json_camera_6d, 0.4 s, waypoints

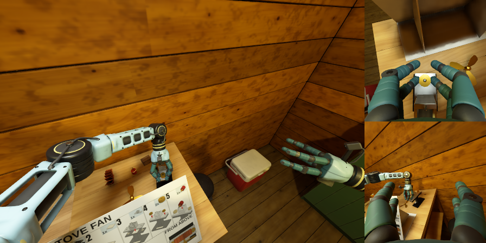R 353 98 429, -76 -35 55, 62 -14 77, 112, tips 19 -66 131, 19 66 131, -19 66 131, -19 -66 131. L -92 258 611, 10 99 11, -98 11 -14, 19, tips 19 18 131, 19 -17 131, -19 -18 131, -19 17 131. Base. Camera 714, 0 -78 -62
{"right": {"position": [0.353, 0.098, 0.429], "rotation": [0.190, -0.927, -0.324, 0.625, -0.141, 0.768], "gripper": 0.112, "thumb": [0.019, -0.066, 0.131], "index": [0.019, 0.066, 0.131], "middle": [-0.019, 0.066, 0.131], "ring": [-0.019, -0.066, 0.131]}, "left": {"position": [-0.092, 0.258, 0.611], "rotation": [0.146, 0.099, -0.984, -0.984, 0.113, -0.135], "gripper": 0.019, "thumb": [0.019, 0.018, 0.131], "index": [0.019, -0.017, 0.131], "middle": [-0.019, -0.018, 0.131], "ring": [-0.019, 0.017, 0.131]}, "base": [0.000, 0.000, 0.000]}

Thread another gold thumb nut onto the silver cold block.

{"right": {"position": [0.353, 0.098, 0.430], "rotation": [0.189, -0.927, -0.325, 0.625, -0.142, 0.768], "gripper": 0.112, "thumb": [0.019, -0.066, 0.131], "index": [0.019, 0.066, 0.131], "middle": [-0.019, 0.066, 0.131], "ring": [-0.019, -0.066, 0.131]}, "left": {"position": [-0.092, 0.259, 0.612], "rotation": [0.147, 0.098, -0.984, -0.984, 0.113, -0.136], "gripper": 0.042, "thumb": [0.019, 0.029, 0.131], "index": [0.019, -0.029, 0.131], "middle": [-0.019, -0.024, 0.130], "ring": [-0.019, 0.024, 0.129]}, "base": [0.000, 0.000, 0.000]}
